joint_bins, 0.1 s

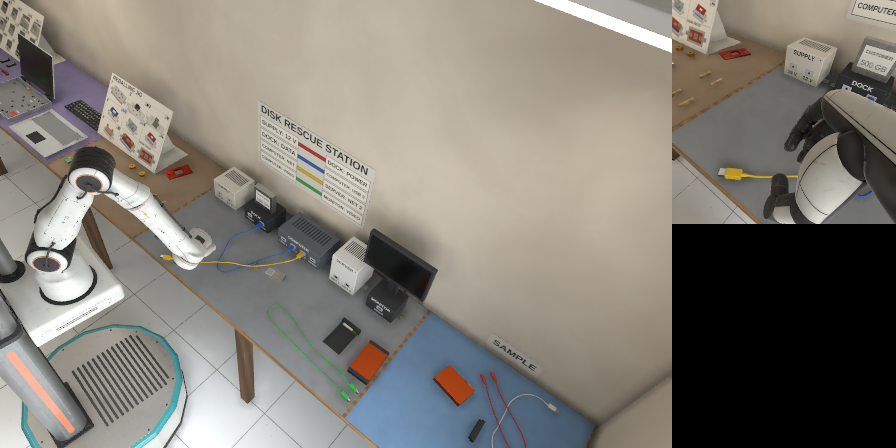R joints 35 25 130 -97 -58 89, 445 -46 73, -19 42 -89, 91 41 0, 20, tips 24 37 155, 24 96 157, 9 62 105, -14 57 94, -30 56 84. Torso joints 564. Base. Camera -63 -1170 1550, 53 43 -73, 71 -69 11

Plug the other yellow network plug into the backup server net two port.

127 129 128 125 126 127 38 128 128 128 128 128 128 128 128 128 128 128 128 128 128 128 128 128 128 128
